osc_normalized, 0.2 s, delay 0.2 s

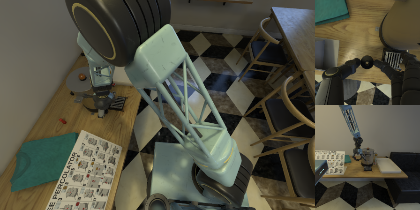R 386 572 168, -1 26 -97, 100 2 -1, 36, tips 0 -32 176, 30 100 174, 0 27 178, -30 111 168. Base. Camera 6 209 925, 50 4 -86, 8 -100 0

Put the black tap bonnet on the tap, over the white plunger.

[0.302, -0.097, 0.061, 0.005, 0.003, -0.086, 0.73, 0.000, 0.000, 0.000, 0.000, 0.000, 0.000, 0.000, 0.000, 0.000, 0.000, 0.000, 0.000, 0.000, 0.000, 0.000]
